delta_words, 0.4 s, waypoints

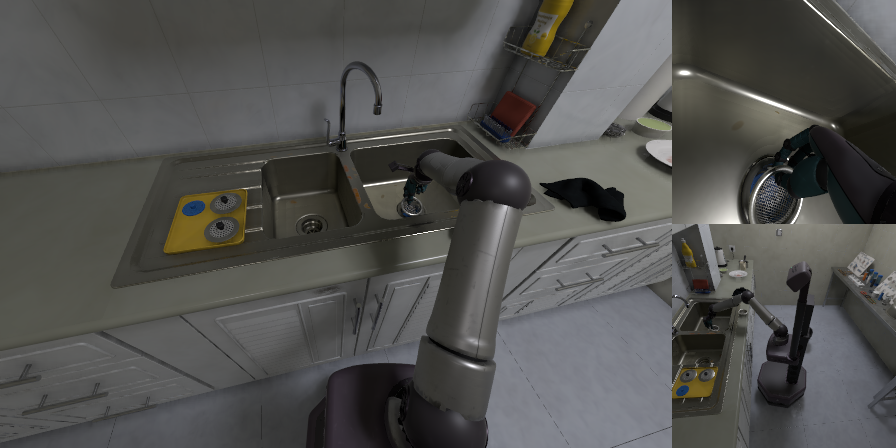R 275 641 697, -3 99 -14, 19 14 97, 0, tips 12 38 125, 25 46 120, 3 53 122, -10 40 66, -21 39 59. Base. Head 2 48. Camera 1335, 0 75 67, 100 0 0

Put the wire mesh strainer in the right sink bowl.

R left 2 down 16 away 2 tipaway 0t502512496i497495497m501495498r500500500l500500500 B500500500
